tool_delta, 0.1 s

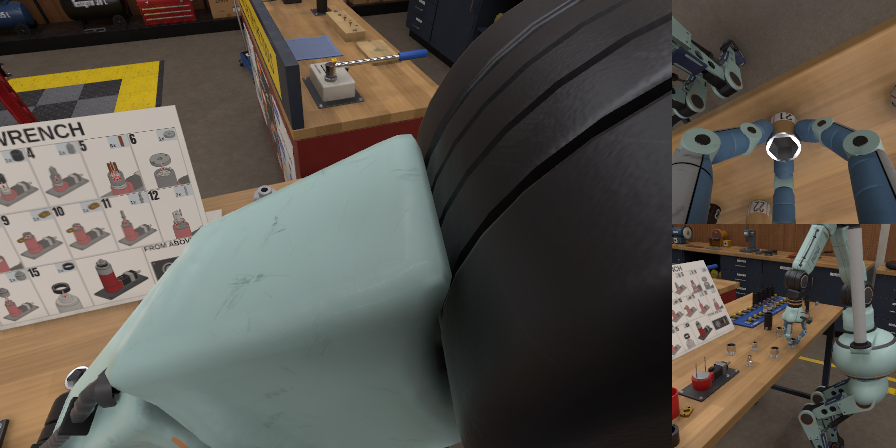R -183 544 29, -1 100 0, -78 0 63, 21, tips 0 -19 146, 16 9 146, -16 9 145. Base. Camera 565, 0 75 66, 100 0 0

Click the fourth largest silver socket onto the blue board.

R500500500500500500485t500514493i482489489m517490490 B500500500
